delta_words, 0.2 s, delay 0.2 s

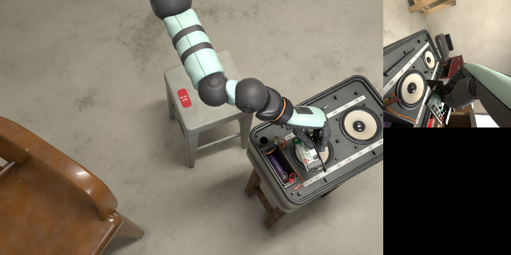R 275 949 332, 33 78 -52, 92 -16 35, 0, tips 14 39 124, 21 52 126, 5 52 125, -11 47 122, -28 48 109. Base. Camera 1713, -3 93 37, 100 3 0

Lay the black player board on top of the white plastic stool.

R left 3 up 1 away 5 tipright 1t504519493i499488496m500496498r500498499l500501500 B500500500
